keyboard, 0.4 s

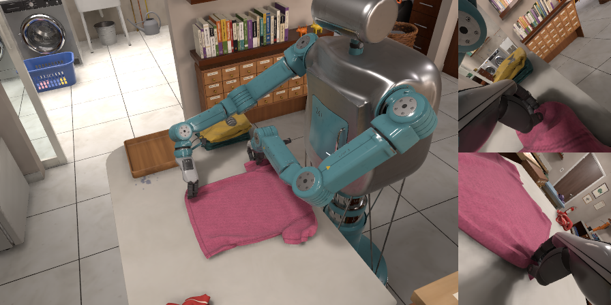R -197 884 921, -12 99 -4, 28 -1 -96, 0, tips 16 45 120, 20 58 124, 4 55 123. L 47 886 1078, 0 100 1, 41 1 -91, 0, tips 17 -42 121, 21 -57 124, 5 -56 123. Base. Camera 899, -4 61 79, 100 7 0

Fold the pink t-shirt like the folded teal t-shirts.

R> s1 thumb 0 1 0 index 0 -1 0 middle 1 -1 0 L> d1 r1 s1 thumb 0 -1 0 index 0 2 0 middle 0 2 0
